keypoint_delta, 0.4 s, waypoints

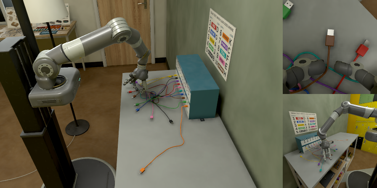R -67 862 1330, -18 97 -13, -66 -2 75, 13, tips 0 -19 158, 30 125 157, 0 17 160, -30 125 156. Base. Camera 893, -3 55 83, 100 5 0

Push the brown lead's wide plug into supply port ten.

R486504486509503515516503509t500502499i500498501m500496498r500498502 B500500500
